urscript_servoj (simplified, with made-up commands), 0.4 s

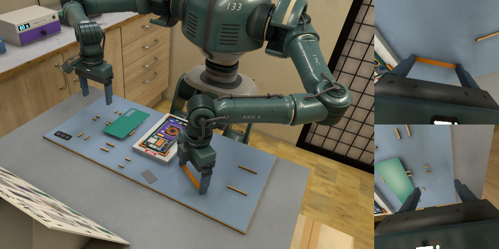R joints 68 64 -72 121 -98 94 54, 380 -264 70, 0 0 -100, 2 -100 0, 84. L joints 76 34 -86 93 78 -87 25, 481 139 22, 0 0 -100, 55 83 0, 100. Torso joints 438. Base. Camera 996 342 616, -72 -33 -61, -46 88 8
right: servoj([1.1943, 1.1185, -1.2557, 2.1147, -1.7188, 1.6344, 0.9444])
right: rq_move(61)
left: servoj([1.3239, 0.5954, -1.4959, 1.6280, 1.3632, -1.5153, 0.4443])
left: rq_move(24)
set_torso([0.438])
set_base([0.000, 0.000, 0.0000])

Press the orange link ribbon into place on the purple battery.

right: servoj([1.1956, 1.1188, -1.2547, 2.1153, -1.7171, 1.6359, 0.9446])
left: servoj([1.3781, 0.5877, -1.5037, 1.6694, 1.4065, -1.5426, 0.4288])
left: rq_move(36)
set_torso([0.437])
